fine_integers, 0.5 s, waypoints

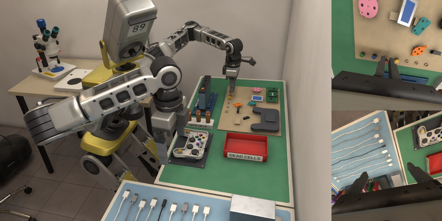R 354 -317 247, 0 0 -100, 0 100 0, 110. L 368 362 46, 0 0 -100, 7 -100 0, 11. Base. Camera 607 -848 738, -37 75 -54, 92 39 -9
35371,-31719,24709,-6,-31415,0,11000,36756,36249,4551,31388,1046,8,1136,0,0,0

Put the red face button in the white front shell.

35363,-31751,24703,-6,-31415,-2,11000,35671,26783,11583,31163,-3912,-40,765,-3,3,0
